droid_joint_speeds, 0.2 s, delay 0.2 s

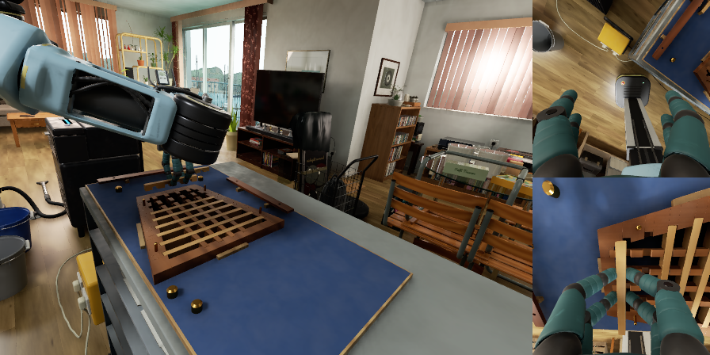R joints 51 60 -56 109 -108 91 -13, 454 -265 82, 4 5 -100, -56 -83 -7, 6, tips 19 -11 130, 19 12 131, -19 12 130, -19 -11 130. L joints 119 47 -93 115 -65 98 -20, 385 144 308, 0 0 -100, 0 -100 0, 112, tips 19 66 131, 19 -66 131, -19 -66 131, -19 66 131. Torso joints 748. Base. Camera -172 -666 372, 91 21 -35, 25 -97 8

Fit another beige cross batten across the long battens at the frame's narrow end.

[-0.05, -0.05, -0.05, -0.07, -0.07, -0.05, -0.02, 1.00, 0.000, 0.000, 0.000, 0.000, 0.000, 0.000, 0.000, 0.000, 0.000, 0.000, 0.000, 0.000, 0.00, 0.00, 0.00, 0.01, 0.00, 0.00, 0.01, 0.00, 0.000, 0.000, 0.000, 0.000, 0.000, 0.000, 0.000, 0.000, 0.000, 0.000, 0.000, 0.000, 0.000, 0.000, 0.000, 0.00]
